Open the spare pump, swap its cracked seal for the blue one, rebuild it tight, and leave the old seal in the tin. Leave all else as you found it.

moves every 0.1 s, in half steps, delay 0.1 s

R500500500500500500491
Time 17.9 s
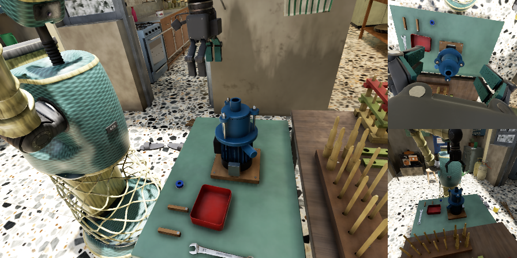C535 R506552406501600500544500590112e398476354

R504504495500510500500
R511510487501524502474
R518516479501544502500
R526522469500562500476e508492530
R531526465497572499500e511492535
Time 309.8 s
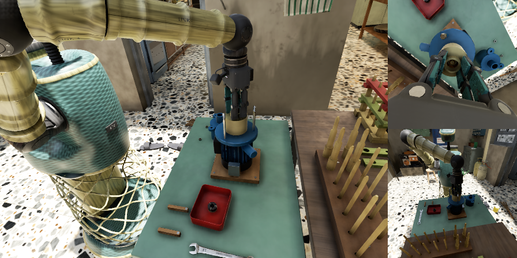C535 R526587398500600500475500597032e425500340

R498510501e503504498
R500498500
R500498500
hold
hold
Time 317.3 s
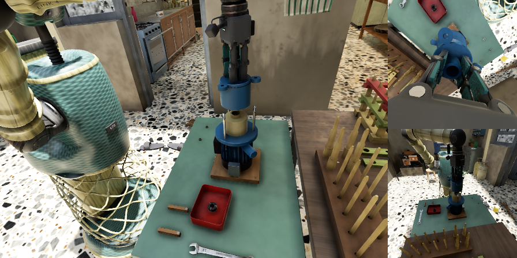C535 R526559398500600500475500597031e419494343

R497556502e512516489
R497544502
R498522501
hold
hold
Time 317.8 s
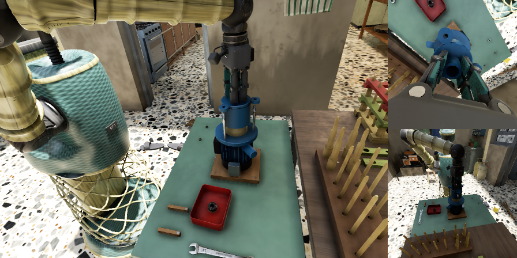C535 R526573398500600500475500597031e421497341

hold
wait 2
R498494501
R498496501
R498500501
R501502502
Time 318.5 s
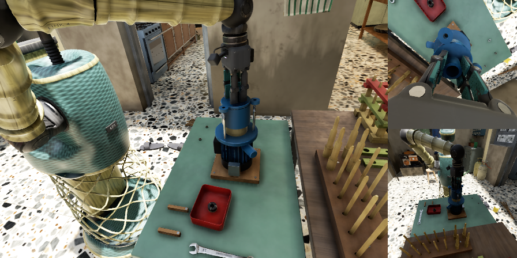C535 R525573398500600500475500597031e422497341

R501504502
R498502501
R498502501
R498502501
R498504501
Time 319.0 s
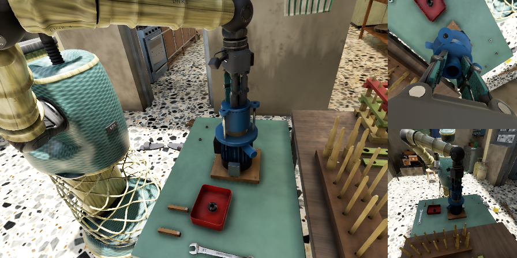C535 R526576398500600500475500597031e422498341

R498502501
R498502501
R498502501
R498504501
R498504501
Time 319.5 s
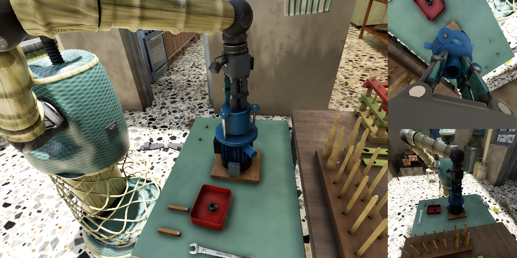C535 R526579398500600500475500597031e423498340

R498502501
R498502501e504506495
R498502501
R500504500
R500502500
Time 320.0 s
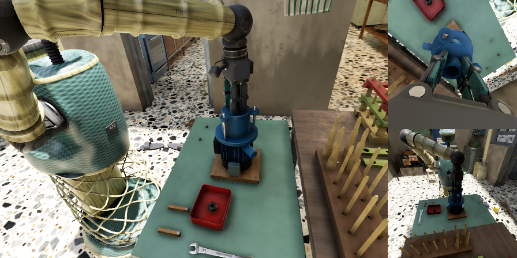C535 R526582398500600500475500597031e424499340

R500506500
R500508500
R500494500
hold
hold
hold
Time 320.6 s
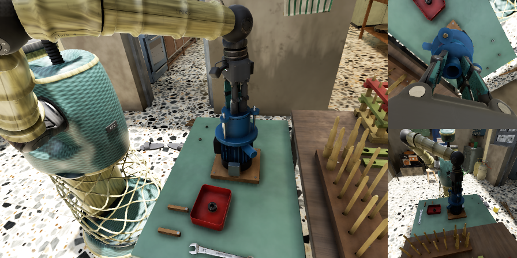C535 R526582398500600500475500597031e423499340

hold
hold
R498500501500500500521
hold
hold
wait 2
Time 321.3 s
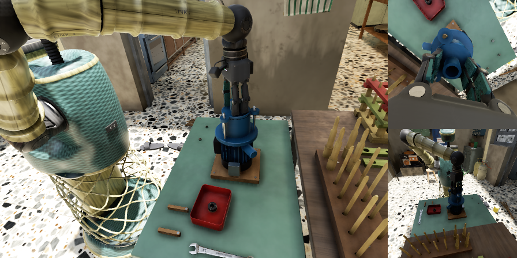C535 R525582398500600500475500597052e423499340

hold
R501472502
R499446503
R491440512e484480509
R481450527500500500497e484480509
R464470550e481476515
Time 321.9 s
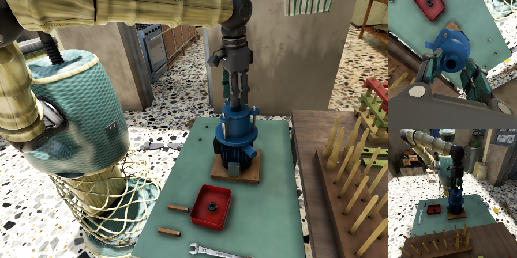C535 R524572400500600500475500597052e420495342

R445488574500500500497e480470522
R433496593e480468530
R426500601e481464536
R422512603e485468538
R423524600500500500497e492474539
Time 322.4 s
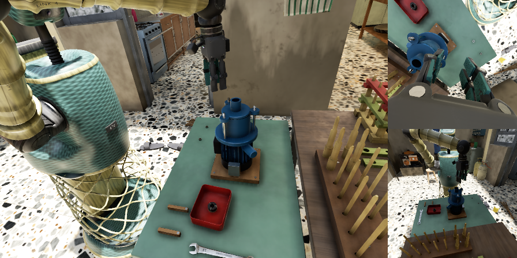C535 R508569423500600500475500597048e415486350

R434552587e504486537
R445578574e518496536
R462604551e531508531
R476620532e543520524
R488628516e552530519
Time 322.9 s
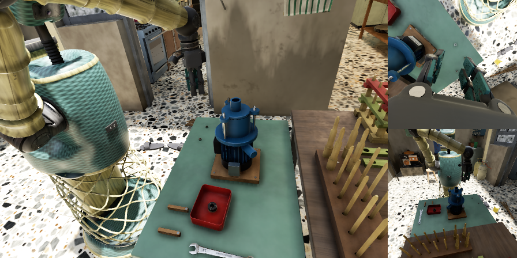C535 R493589442501600499475501597045e420485360

R496628505e554534518
R498626501e554538523
R498618501e552536524
R500594500
R500566500
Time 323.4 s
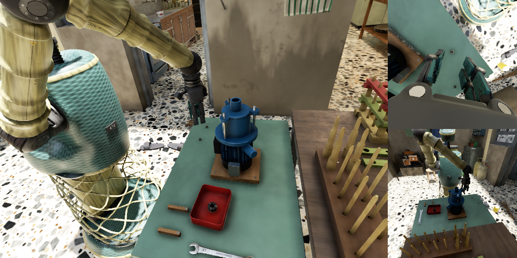C535 R492623443500600500475500597045e435495366

R500532500
hold
hold
hold
R500508500500500500492
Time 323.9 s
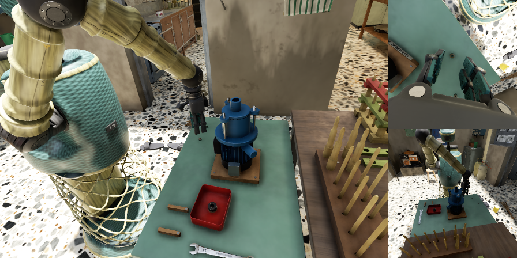C535 R492629443500600500475500597045e436496368

R500516500500500500478
R498528501
R498536501500500500477e517518506
R499544498
R501546497
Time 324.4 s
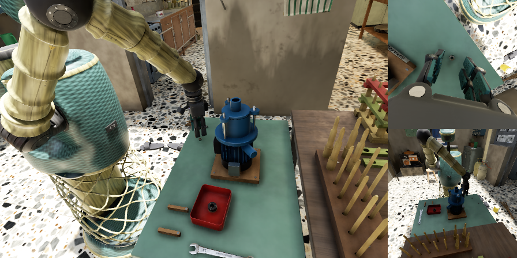C535 R492636443500600500475500597041e440499370

R500536500
R498528501
R500516500
R500508500
hold
